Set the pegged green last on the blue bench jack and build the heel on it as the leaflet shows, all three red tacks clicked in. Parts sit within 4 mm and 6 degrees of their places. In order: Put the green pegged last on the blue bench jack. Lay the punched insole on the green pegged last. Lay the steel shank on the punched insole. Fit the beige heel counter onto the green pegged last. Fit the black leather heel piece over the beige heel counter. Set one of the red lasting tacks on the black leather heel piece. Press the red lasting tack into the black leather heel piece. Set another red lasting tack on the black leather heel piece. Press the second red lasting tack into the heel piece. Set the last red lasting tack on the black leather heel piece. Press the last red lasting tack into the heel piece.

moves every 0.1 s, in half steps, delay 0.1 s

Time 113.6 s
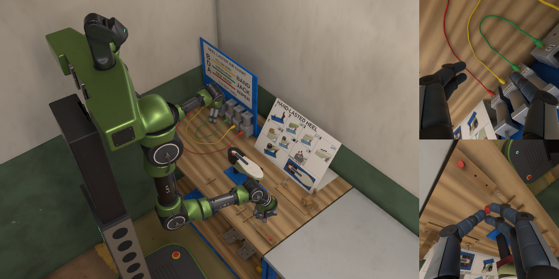C546 R535900523491598518401489511000t500486644i512509647m488498644e446829477 L487886667491600503536500593080t500549646i512452647m488452647e418822595

R461412644502520501500t500508497i500489495
R461412644502520501500t500508497i500488495m500496498
R460414645501520503500
R459418647501522503500t500508497i500487494
R458434651501520503500
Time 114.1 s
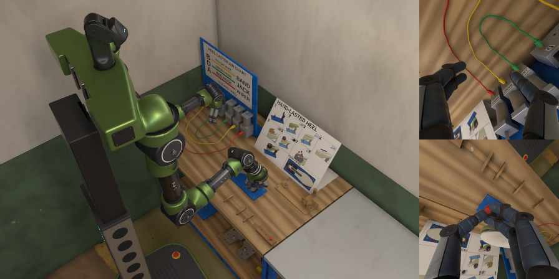C546 R528884551494598520403489524000t500488644i512509647m488497644e453828483 L487886667492600503536500593080t500549646i512452647m488452647e418822595

R456454657502520501500
R456472661502518501500
R455484663502518501500
R457490659500516500500
R457496647500514500500
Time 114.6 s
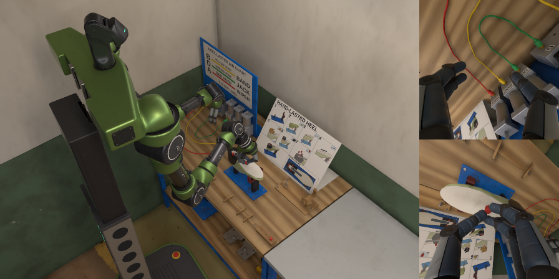C546 R520875581496598521408489536000t500488644i512509647m488497643e462825502 L487886667492600503536500593080t500549646i512452647m488452647e418822595

R466506613500510500500
R476518577
R486518540502504501500
hold
hold
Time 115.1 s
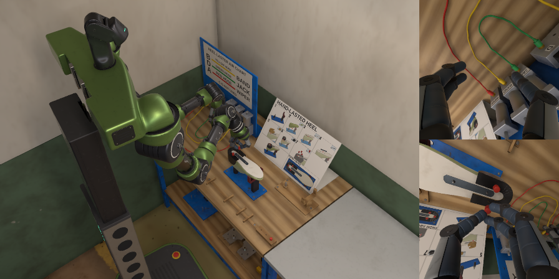C546 R514877603498598520410489543000t500488644i512509647m488497643e465818519 L487886668492600503536500593080t500549646i512452647m488452647e418822595

hold
hold
hold
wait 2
R501498496
hold
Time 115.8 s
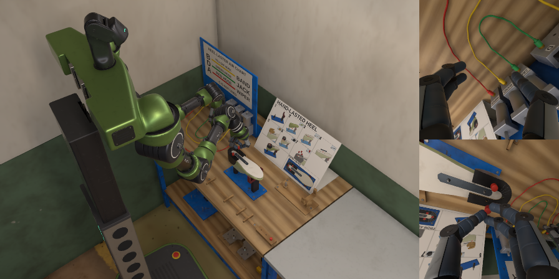C546 R514878604498598521410489543000t500488644i512509647m488497643e466817520 L487886667492600503536500593080t500549646i512452647m488452647e418822595

hold
hold
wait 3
Rt500507498i500486494
hold
hold
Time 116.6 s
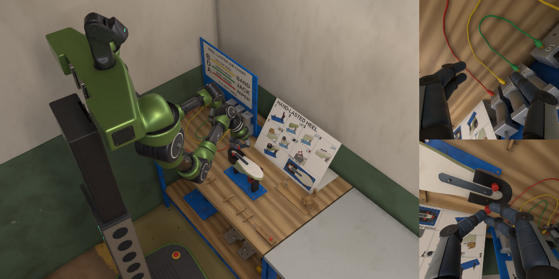C546 R514878604498598521410489543000t500487644i512508647m488497643e466817520 L487886667492600503536500593080t500549646i512452647m488452647e418822595

R496500499491500496500
R494502500481500493500
R491504501475500488500
R490506503473500487500
R493510502478500489500
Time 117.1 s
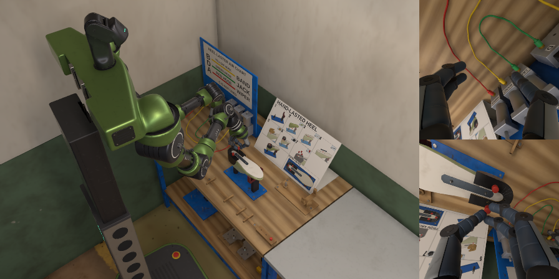C546 R513878604501599512410496544000t500487644i512508647m488496643e466816523 L487886667492600503536500593080t500549646i512452647m488452647e418822595

R496514500
R497518497
R499520497
hold
R499508497
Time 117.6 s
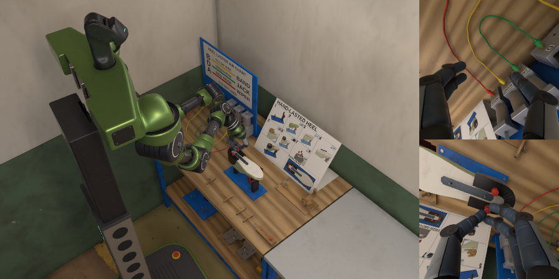C546 R513882604505600505410503544000t500487644i512508647m488496643e466813528 L487886667492600503536500593080t500549646i512452647m488452647e418822595

hold
hold
Rt500508497i500486493m500496499
hold
R501498496503500503500t500506498i500489495m500497499
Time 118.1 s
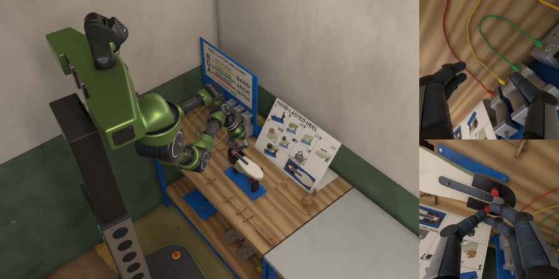C546 R513882604505600505410503544000t500487644i512508647m488496644e466812529 L487886667492600503536500593080t500549646i512452647m488452647e418822595

R505496493519500518500t500502499i500496498m500500499
R511492489533500530500t500499500i500501500m500501500
R511492489533500530500t500498500i500502500m500503500
Rt500497500i500503500m500504500
Rt500497500i500503500m500504500
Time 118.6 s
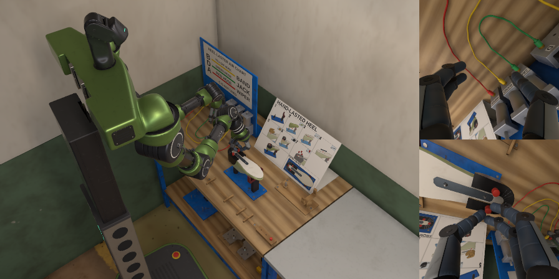C546 R514882603492598518411485543001t500485645i512510647m488497644e467815523 L487886667492600503536500593080t500549646i512452647m488452647e418822595

R499496497
Rt500500501i500503500m500511502
Rt500502500
Rm500510501
Rt500501500m500507501
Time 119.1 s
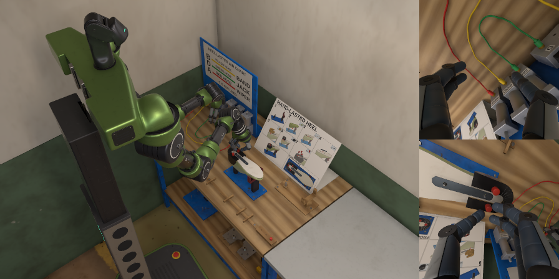C546 R514881603490597521411482543009t500484645i512514647m488508645e468816521 L487886667492600503536500593080t500549646i512452647m488452647e418822595

hold
R499498497m500503501
R498498499m500502501
hold
hold
hold
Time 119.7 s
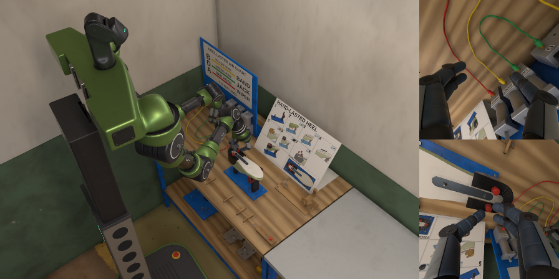C546 R514881604490597521411482543012t500485645i512515647m488514646e468816521 L487886667492600503536500593080t500549646i512452647m488452647e418822595

hold
Rt500504500i500494499m500495500
hold
Ri500494500
Rt500504500i500495500m500495500
Rt500504500i500501500m500495500
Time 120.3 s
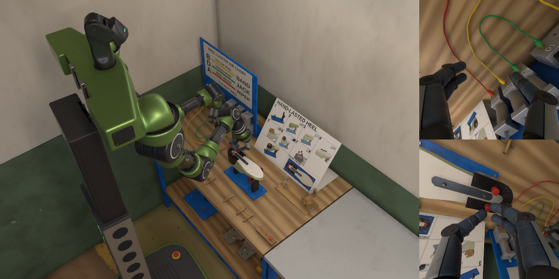C546 R514881604490597521411482543005t500488645i512510647m488510647e468816521 L487886667492600503536500593080t500549646i512452647m488452647e418822595

Rt500499500m500495500
Rt500504498i500494497m500497498
Ri500492497
R499500497t500505498i500492498m500499498
R499504497
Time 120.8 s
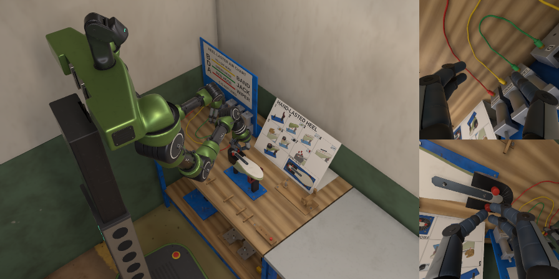C546 R514881604490597521411482543000t500490645i512509646m488504645e468816521 L487886667492600503536500593080t500549646i512452647m488452647e418822595

R499508497
R500512496
R500516496
R500518496
R498520495
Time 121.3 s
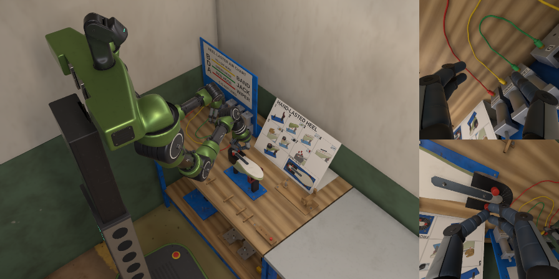C546 R514881604490597521411482543000t500493643i512507646m488504645e468816521 L487886667492600503536500593080t500549646i512452647m488452647e418822595

R498518495
hold
hold
R496506494499500497500i500496499
R494498493500500494500i500499500
R494496493t500499500i500501500m500501500
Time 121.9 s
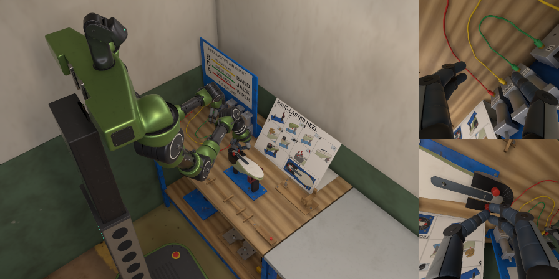C546 R514882604490597521411482543000t500493643i512508646m488504645e468816522 L487886667492600503536500593080t500549646i512452647m488452647e418822595

Rt500498500i500502500m500502500
R497502497t500496500i500504500m500504500
R497506497m500504500
R499508497t500496500
R499508497i500502500
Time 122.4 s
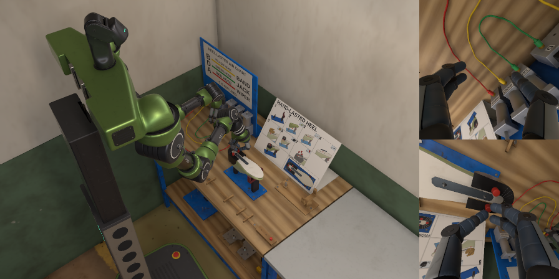C546 R514882604493597521411484543002t500490643i512511646m488508645e467817520 L487886667492600503536500593080t500549646i512452647m488452647e418822595

hold
Ri500501500
hold
Rt500501500
Ri500499500
Rt500502500
Rt500499502i500497500m500500502
Rt500497502i500496500m500499502
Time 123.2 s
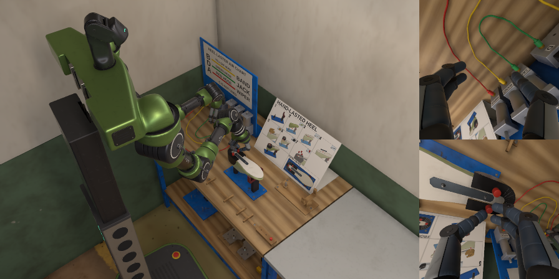C546 R514883604493597521411484543005t500489643i512513646m488509645e467817520 L487886667492600503536500593080t500549646i512452647m488452647e418822595

Rt500495502i500501500
Rm500496500
Rt500499501i500499500m500499500
Rt500504499i500495499m500497499
Rt500509497i500491497m500494497
Rt500511495i500489496m500492496
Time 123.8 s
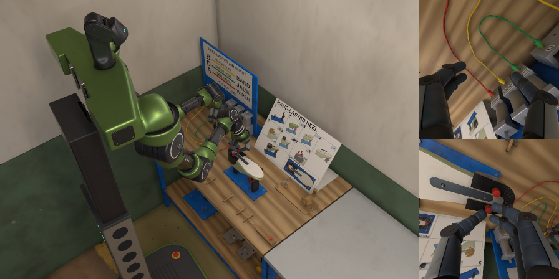C546 R514883604493597521411484543004t500488644i512512646m488506646e467817520 L487886667492600503536500593080t500549646i512452647m488452647e418822595

Rt500507497i500491497m500495498
R499496497t500503499i500494498m500501500
Rt500501500m500503501
R499494497
R499494497
R499492497i500495498
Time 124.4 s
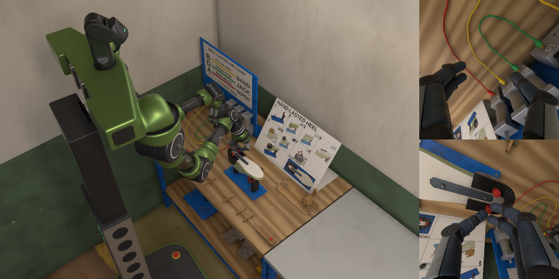C546 R514883604493597521411484543001t500489644i512511646m488503644e467817520 L487886667492600503536500593080t500549646i512452647m488452647e418822595

Rt500504499i500494498m500499500
Rt500505498
Rt500506497i500493497m500497499
Rt500507497i500492497m500497499
Rt500508496i500490496m500497498
Rt500503499i500493497m500501500
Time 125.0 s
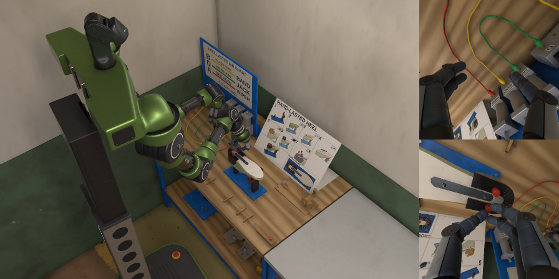C546 R513882603493597521411484543000t500490644i512511646m488501644e467817520 L487886667492600503536500593080t500549646i512452647m488452647e418822595

Rt500503499m500500501
Ri500495498
R499500497t500501500i500498500m500499500
Rt500500499i500501500m500500499
R499488497t500498500i500502500m500502499
R500474494t500497500i500504500m500504500
R506460474499498497500t500496500i500505500m500505500
R515458446499496497500t500495501i500505500m500512502
R527472405499492497500t500495501i500504500m500512502
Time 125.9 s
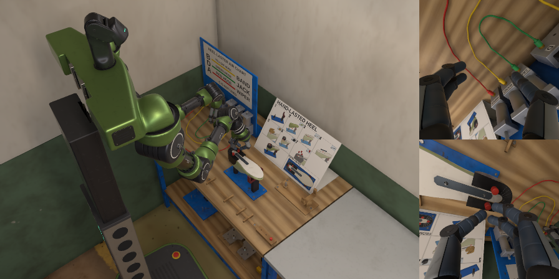C546 R514879603493597521411484542005t500487644i512514647m488504644e467817520 L487886667492600503536500593080t500549646i512452647m488452647e418822595

R535486372499490497500t500496501m500510502
R542500349499488497500m500506501
R544506339499486497500
R545514337499484497500
R544520339499482497500
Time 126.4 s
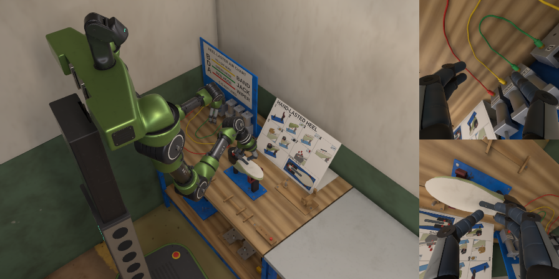C546 R521876581493598520408486537018t500482645i512518647m488517646e463825502 L487886667492600503536500593080t500549646i512452647m488452647e418822595

R544532339500480496500
R543542343501480496500
R541556346501480498500m500501501
R542566351501482498500
R541574353499482497500
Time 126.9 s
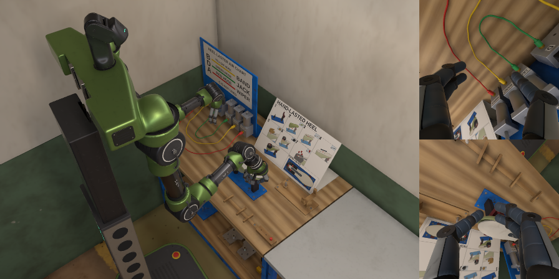C546 R529883550492598520404487524018t500482645i512518647m488517646e454828484 L487886667492600503536500593080t500549646i512452647m488452647e418822595

R540578355499482497500
R540580355499482497500
R539578356501484498500
R539578356501486498500
R536578364501488496500
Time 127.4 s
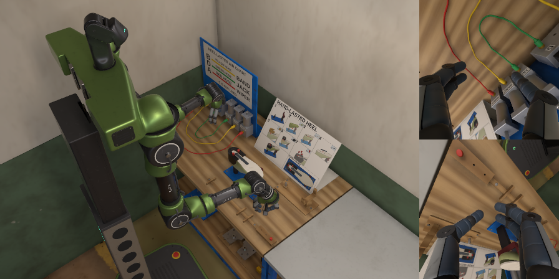C546 R538898522490598519402487512019t500482645i512518647m488518647e448829478 L487886667492600503536500593080t500549646i512452647m488452647e418822595

R529578393500490496500
R519576426499492497500
R510570459
R504558480
R501538492
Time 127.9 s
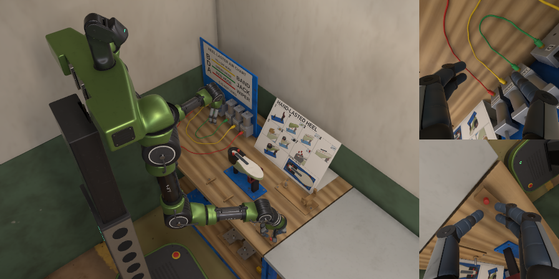C546 R543913503489598519401488505019t500482645i512518647m488518647e451829479 L487886667492600503536500593080t500549646i512452647m488452647e418822595

hold
hold
Rt500498501
hold
hold
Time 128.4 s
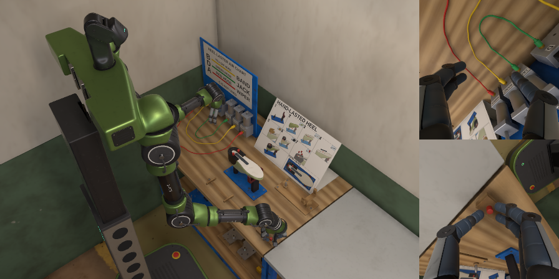C546 R544917502490598518401489505018t500482645i512518647m488518647e453829479 L487886667492600503536500593080t500549646i512452647m488452647e418822595

Rt500497501
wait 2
R495504502t500496502
R496506505
hold
R496508505t500496502
hold
Rt500495502
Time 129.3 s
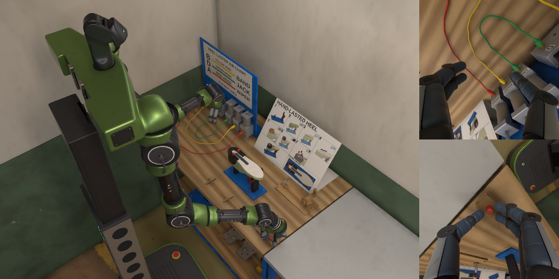C546 R544917502490598518401489505018t500482645i512518647m488518647e453829479 L487886667492600503536500593080t500549646i512452647m488452647e418822595

hold
Rt500494502
hold
Rt500493502
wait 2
R494510504t500492503
R493512506503500503500
hold
Rt500499500
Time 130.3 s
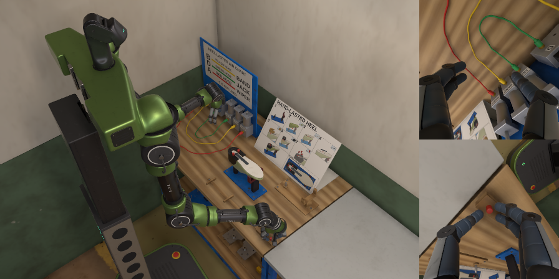C546 R543918503490598518401489505022t500478647i512518646m488518647e453829479 L487886667492600503536500593080t500549646i512452647m488452647e418822595

Rt500502499
Rt500504498
Rt500504498
Rt500504498
Rt500504499i500500502
Rt500504499i500500501m500498499
Rt500506498i500497499m500495498
Rt500507498i500496499
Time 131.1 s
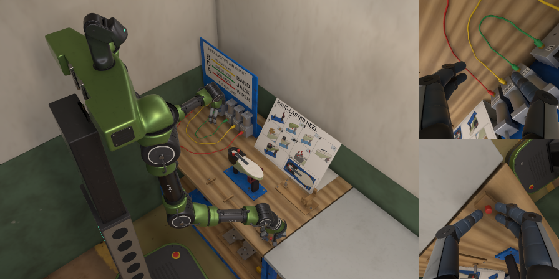C546 R543918503489598519401488505020t500481645i512518646m488518647e454829479 L487886667492600503536500593080t500549646i512452647m488452647e418822595

Rt500505499
Ri500496500m500497500
hold
Rt500503499i500497500m500499500
Rt500501499i500498500m500501500
Rt500502499
Rt500506498i500495499m500498499
Rt500511496i500491498m500494498
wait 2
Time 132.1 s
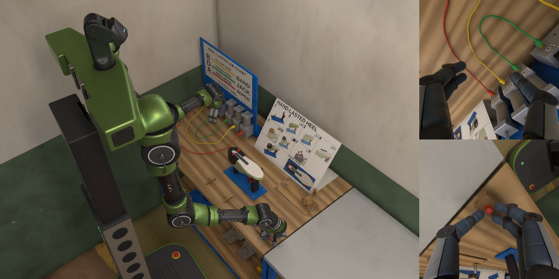C546 R543918503489598519401488505014t500483644i512518646m488510644e454829479 L487886667492600503536500593080t500549646i512452647m488452647e418822595

hold
R494504500
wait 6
R496502500
hold
R496500500
hold
hold
hold
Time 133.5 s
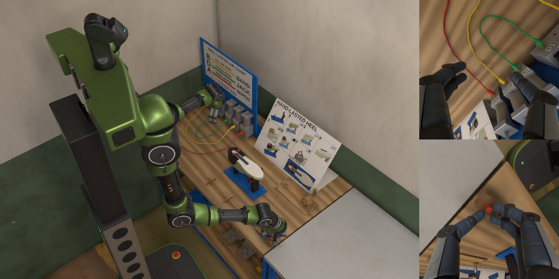C546 R544918503489598519401488505008t500485644i512512644m488507644e453829479 L487886667492600503536500593080t500549646i512452647m488452647e418822595

hold
R493500497
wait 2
R493496497
R493484497
R492468499
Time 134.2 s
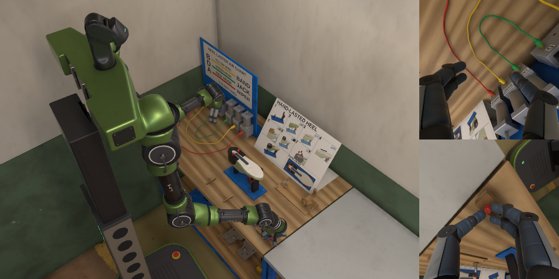C546 R544918503489598519401488505007t500485644i512511644m488507644e453829479 L487886667492600503536500593080t500549646i512452647m488452647e418822595

R490450503499498502500
R488438519500496500500t500502501i500498500
R479434552500490500500t500499502i500500501m500500501
R467430588500484500500t500492505i500504503m500505503
R458428617500478500500t500498503i500500502m500501503
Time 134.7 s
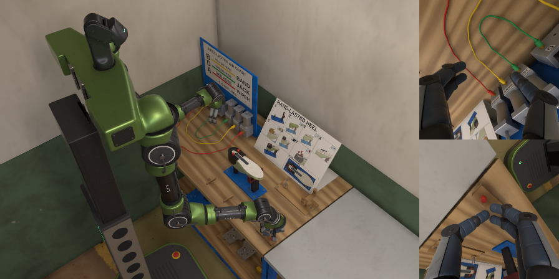C546 R542910506489598519401488503000t500492642i512509644m488507644e449829479 L487886667492600503536500593080t500549646i512452647m488452647e418822595

R450426633500474500500t500500502m500499502
R452432623500476500500t500504501i500496501
R464454585t500504500i500496500m500495500
R480474546t500505500i500495500m500496500
R492490516502496501500t500501500i500499500m500499500
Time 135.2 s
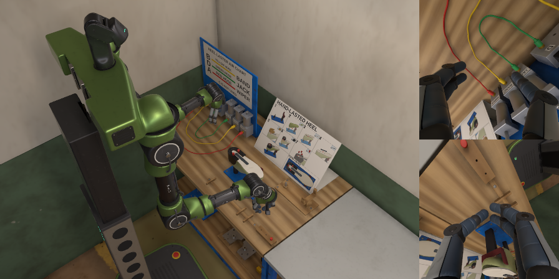C546 R534897528487598516401488489000t500491646i512509647m488507647e447829478 L487886667492600503536500593080t500549646i512452647m488452647e418822595

R499496504t500506497i500495498m500496498
Rt500510495i500492496m500492496
Rt500513494i500490496m500490496
Rt500508497i500494498m500493498
R503504486500504500500t500504498i500497499m500496498
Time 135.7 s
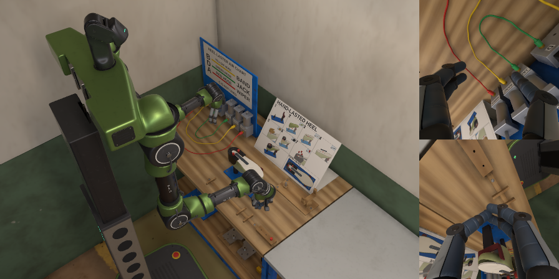C546 R533896530486598516402488487000t500497644i512504645m488503645e448829478 L487886667492600503536500593080t500549646i512452647m488452647e418822595

R511514466500508500500t500495500i500504500m500504500
R524530434500518500500t500487501i500512501m500512500
R536546404500528500500t500485502i500514501m500514501
R542556381501536498500i500511501
R546562372499540497500
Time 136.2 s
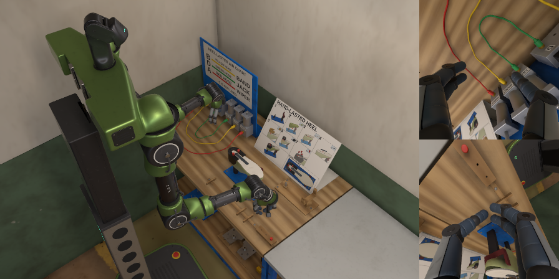C546 R536899522487598517401488494007t500487645i512512646m488512646e447829478 L487886667492600503536500593080t500549646i512452647m488452647e418822595

R540566389499536497500
R527568420498526499500t500499500
R514566454498516499500
R506558479
R502542490
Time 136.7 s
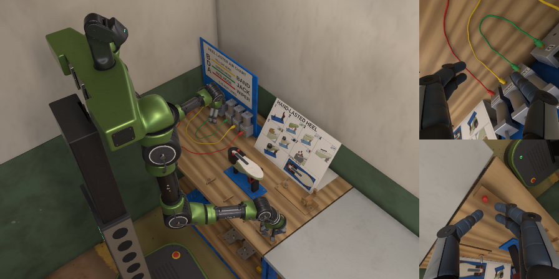C546 R543912504491598520402488515019t500481646i512518647m488518647e450829479 L487886667492600503536500593080t500549646i512452647m488452647e418822595

R499524497
hold
hold
hold
hold
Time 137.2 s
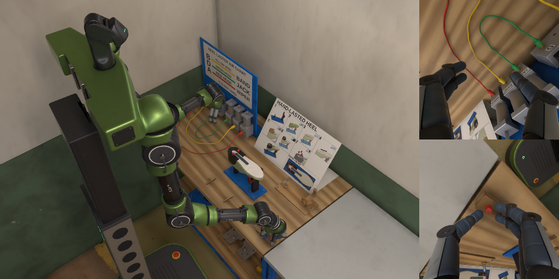C546 R544918503492598519402488517020t500481646i512518647m488518647e452829479 L487886667492600503536500593080t500549646i512452647m488452647e418822595

hold
hold
hold
R497500501
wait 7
R501498498i500501501
R501498496
hold
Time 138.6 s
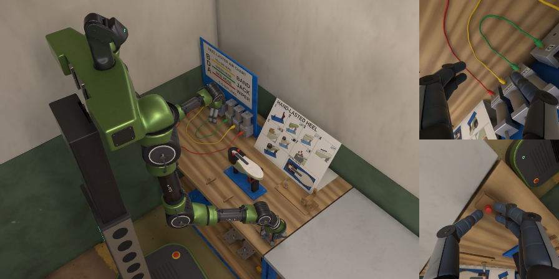C546 R544918503492598519402489517020t500481646i512518647m488518647e452829479 L487886667492600503536500593080t500549646i512452647m488452647e418822595

hold
R499500497
hold
hold
Ri500500499
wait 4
Rt500505500i500496500m500495500
hold
Rt500503500i500496500m500495500
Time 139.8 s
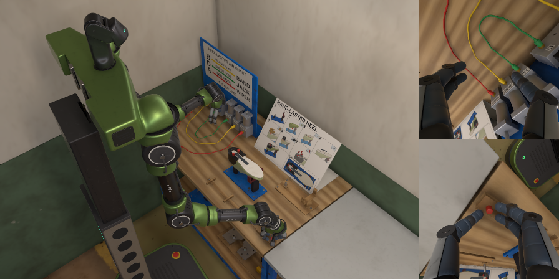C546 R544918502492598519402489517019t500481646i512518646m488517647e453829479 L487886667492600503536500593080t500549646i512452647m488452647e418822595

Rt500500499i500496500m500494499
Ri500496500m500494500
Ri500496500
Ri500495500m500495500
Ri500495500m500495500
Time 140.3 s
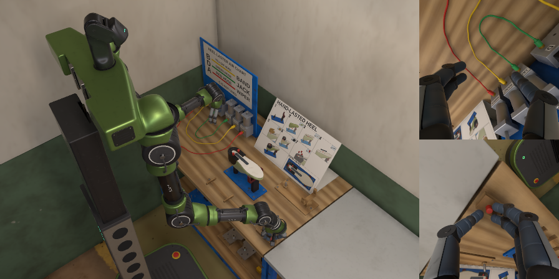C546 R544918502492598519402488517013t500481646i512514647m488509647e453829479 L487886667492600503536500593080t500549646i512452647m488452647e418822595

Ri500495500
Rt500501500i500494500
Rt500504499i500497499m500498499
Rt500509497i500494497m500495497
Rt500513495i500490495m500492496
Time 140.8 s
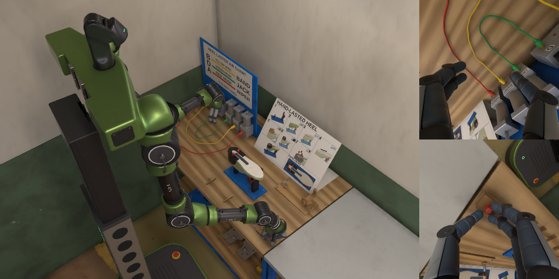C546 R544917502492598519402488517010t500481646i512512648m488504647e453829479 L487886667492600503536500593080t500549646i512452647m488452647e418822595

Rt500513494m500493496
Rt500512495
Rm500498499
hold
hold
R496498499500500500500
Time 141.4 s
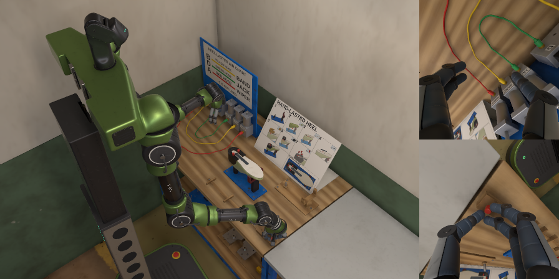C546 R544918503492598519402489516002t500484645i512510646m488496642e453829479 L487886667492600503536500593080t500549646i512452647m488452647e418822595

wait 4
Rt500509497i500493498m500502501
Rt500507497i500495498m500503501
Rt500506498i500496499m500504502
Rt500505499
Rt500504499i500497499m500503502
R496498499m500502501
Rt500504499
Rt500503499m500501500
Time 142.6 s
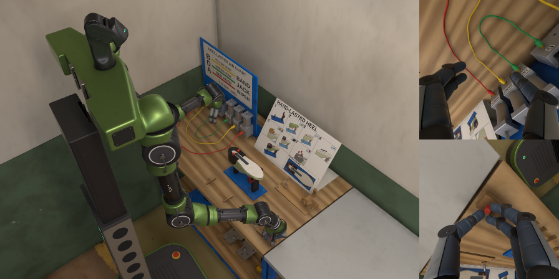C546 R544917503492598519402489516005t500483645i512510646m488501645e452829479 L487886667492600503536500593080t500549646i512452647m488452647e418822595

Ri500498499m500501500
hold
hold
hold
hold
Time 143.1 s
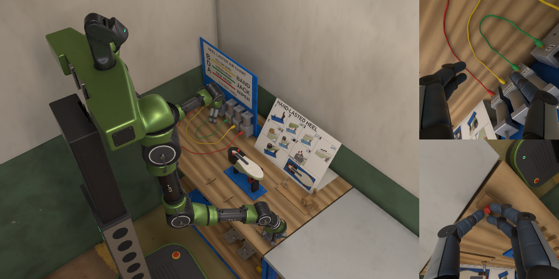C546 R544917503492598519402489516006t500483645i512510646m488502645e452829479 L487886667492600503536500593080t500549646i512452647m488452647e418822595

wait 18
R497498497502500494500t500504498i500497499
R495498496503500488500t500508497i500495498m500497499
R495496496503500488500i500494498
Rt500508497
hold
